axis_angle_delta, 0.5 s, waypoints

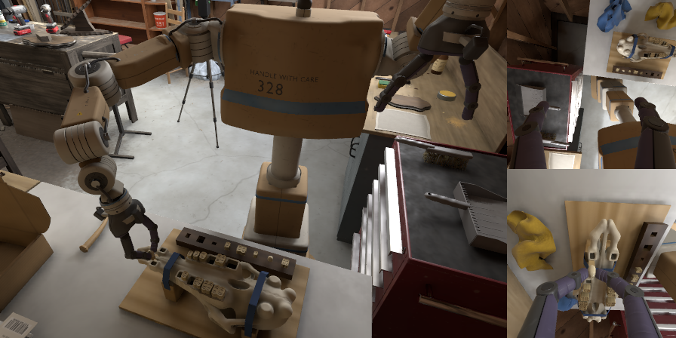R 452 -305 192, 5 30 -95, -99 17 0, 7, tips 0 -12 145, 0 12 146. L 341 227 576, 0 0 -100, 0 -100 0, 126, tips 0 75 146, 0 -74 147. Base. Camera 858 -9 806, -78 -9 -62, -15 99 3

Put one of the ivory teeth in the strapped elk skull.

right position: -0.2 -0.1 -2.5; gripper: 0.0; thumb: 0.0 1.1 -0.5; index: 0.0 -1.6 -0.7
left position: 0.0 0.0 0.0
base: 0.0 0.0 0.0
